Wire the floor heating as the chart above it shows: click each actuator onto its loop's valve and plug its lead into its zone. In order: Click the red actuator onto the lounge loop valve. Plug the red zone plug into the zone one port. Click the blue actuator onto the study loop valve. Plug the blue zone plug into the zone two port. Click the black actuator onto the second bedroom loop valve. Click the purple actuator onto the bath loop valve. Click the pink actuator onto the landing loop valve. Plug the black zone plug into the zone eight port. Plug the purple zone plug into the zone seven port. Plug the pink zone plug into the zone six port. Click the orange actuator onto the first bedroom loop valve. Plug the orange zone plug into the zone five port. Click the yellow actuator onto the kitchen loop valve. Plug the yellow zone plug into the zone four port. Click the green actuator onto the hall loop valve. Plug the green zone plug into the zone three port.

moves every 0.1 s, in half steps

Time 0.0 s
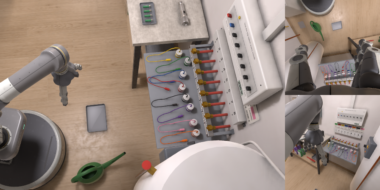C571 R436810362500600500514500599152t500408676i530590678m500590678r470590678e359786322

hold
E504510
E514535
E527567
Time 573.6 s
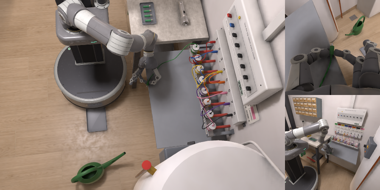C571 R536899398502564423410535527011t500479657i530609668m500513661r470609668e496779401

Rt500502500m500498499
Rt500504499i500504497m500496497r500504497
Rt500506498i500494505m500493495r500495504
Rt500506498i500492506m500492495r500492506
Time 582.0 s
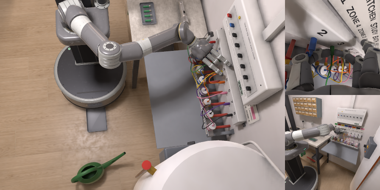C571 R626836407580548463510429430007t500483657i530596676m500513661r470595676e484785389

R503500500t500496500i500517491m500504498r500524486
Rt500492501i500520487m500511500r500521487
Rt500491501i500515489m500512500r500515489
R502500499500500500500t500492501i500513490r500509492
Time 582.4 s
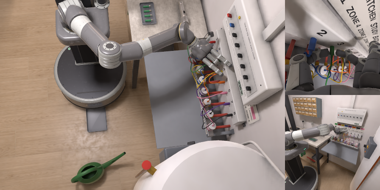C571 R626836407580548463510429430021t500477657i530617663m500521660r470619662e485785389

R494496502t500494501m500503500r500506495
R479492506t500495501
R466484509t500497501m500499500e477486490
R455476510e470482488
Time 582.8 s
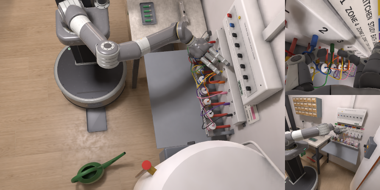C571 R624835408580548463510429430030t500472658i530624657m500525660r470625657e482783388

R446472509501502502500t500500501m500499500
R439468507500504503500t500502500
R438464505498504504500t500503499e458454498
R438466505499504506500t500503499e456456499
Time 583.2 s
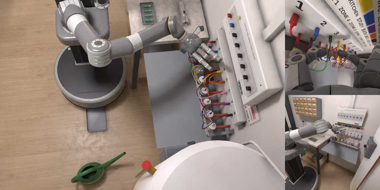C571 R611828410579548462510429430029t500472659i530624657m500524660r470625657e472774386

R446470502e460462501
R458476502500502503500e468470502
R474486503500502503500e482480504
R490496500
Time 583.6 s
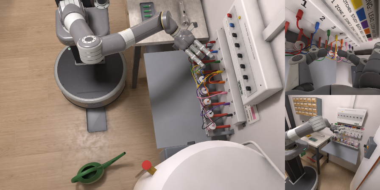C571 R600822411577550460510429430027t500474658i530624657m500524660r470625657e465768386

hold
R500498500
hold
hold
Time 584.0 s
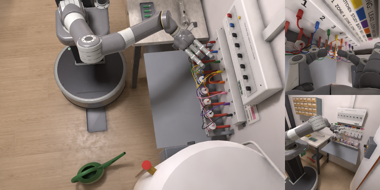C571 R600822411577550460510429430027t500474658i530624657m500524660r470625657e465768387

hold
R485494497t500491500m500509500
R465484494t500487505m500518510
R441476490503500500500t500483514m500516515e441480490
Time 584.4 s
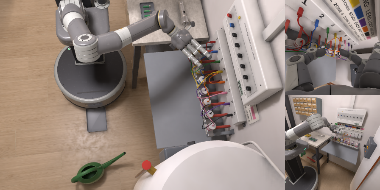C571 R595820410577550460510429430047t500465661i530624657m500536666r470625657e461765386

R426474487507500499500t500484516m500510512e422484485
R424480481516502498500t500490511m500507507e407498476
R427488476528502496500m500504503e404518472
R439496474533500494500e407534469
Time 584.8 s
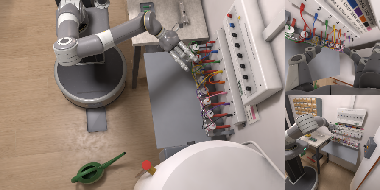C571 R578816406578554467508440420071t500452675i530624657m500546676r470625657e442765382

R447502475533502494500e415542470
R450504476532502492500
R453502476533502490500
R450502476533504490500
